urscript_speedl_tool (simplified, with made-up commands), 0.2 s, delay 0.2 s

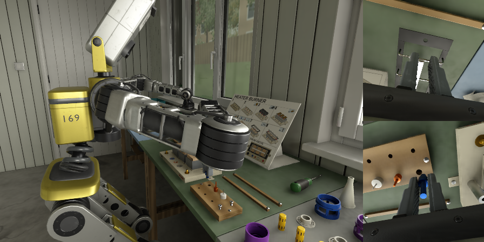R 87 330 652, 1 100 0, -42 0 91, 15. L 58 334 1191, 14 99 6, -42 1 91, 17. Base. Camera 398, 0 23 97, 100 1 0

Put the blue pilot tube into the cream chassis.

right: speedl(in_tool([0.032, 0.243, -0.033, 0.00, 0.00, 0.00]), a=5)
right: rq_move(233)
left: speedl(in_tool([0.000, 0.000, 0.000, 0.00, 0.00, 0.00]), a=5)
left: rq_move(216)
set_base([0.000, 0.000, 0.00])
